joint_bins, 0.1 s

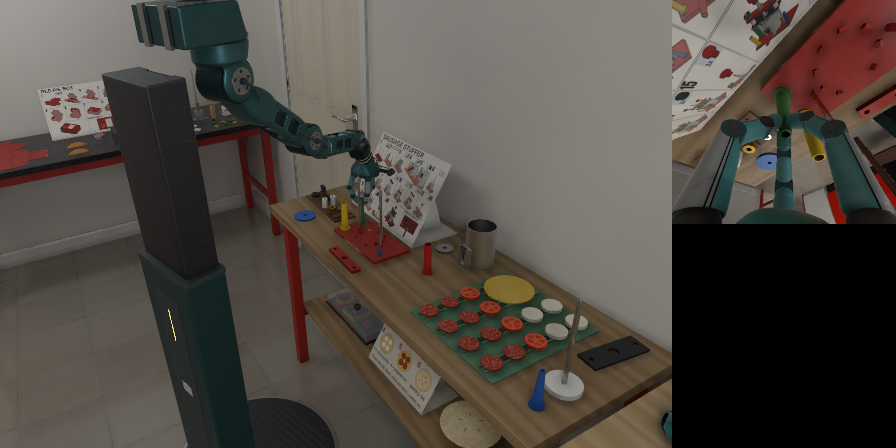R joints -10 44 36 -4 -46 -166, 631 107 108, -10 7 -99, -99 0 10, 10, tips 0 -11 152, 11 6 152, -13 8 152. Torso joints 812. Base. Camera -594 -1078 906, 60 65 -46, 72 -70 -5

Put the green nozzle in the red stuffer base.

128 127 129 128 127 128 0 128 128 128 127 129 128 128 128 128 128 128 128 128
